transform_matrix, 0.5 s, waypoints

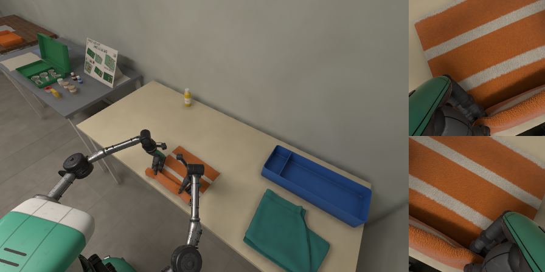R 629 -76 841, -58 26 -77, 80 0 -60, 8, tips 14 27 126, 22 50 126, 4 50 126, -13 48 122, -28 49 109. L 630 100 840, -58 -27 -77, -80 -1 60, 5, tips 15 -29 126, 21 -49 125, 4 -49 126, -13 -47 122, -28 -49 109. Base. Camera 304 -437 1761, 55 39 -74, 59 -80 1
right matrix: 0.153 0.798 -0.582 0.629 0.966 0.002 0.257 -0.076 0.206 -0.602 -0.771 0.841; gripper: 0.008; thumb: 0.014 0.027 0.126; index: 0.022 0.050 0.126; middle: 0.004 0.050 0.126; ring: -0.013 0.048 0.122; little: -0.028 0.049 0.109
left matrix: 0.172 -0.798 -0.578 0.630 -0.963 -0.013 -0.269 0.100 0.207 0.603 -0.770 0.840; gripper: 0.005; thumb: 0.015 -0.029 0.126; index: 0.021 -0.049 0.125; middle: 0.004 -0.049 0.126; ring: -0.013 -0.047 0.122; little: -0.028 -0.049 0.109
base: 0.000 0.000 0.000

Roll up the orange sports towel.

right matrix: 0.179 0.712 -0.679 0.641 0.967 0.000 0.254 -0.077 0.181 -0.703 -0.688 0.832; gripper: 0.000; thumb: 0.016 0.049 0.120; index: 0.020 0.041 0.123; middle: 0.004 0.045 0.123; ring: -0.013 0.047 0.121
left matrix: 0.204 -0.711 -0.673 0.643 -0.962 -0.017 -0.274 0.100 0.184 0.703 -0.687 0.831; gripper: 0.000; thumb: 0.017 -0.049 0.121; index: 0.020 -0.041 0.122; middle: 0.005 -0.044 0.123; ring: -0.012 -0.048 0.122
